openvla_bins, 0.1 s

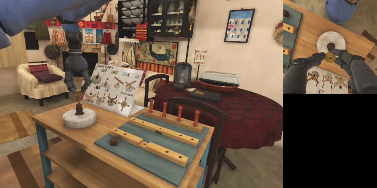R -328 -22 866, -4 95 31, -98 -10 19, 21, tips 0 -24 176, 15 15 177, -15 24 178. Base. Camera 446, 5 -95 -31

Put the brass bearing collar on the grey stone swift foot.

128 129 129 129 127 128 10 128 128 128 128 128 128 128 128 128 128 128 128
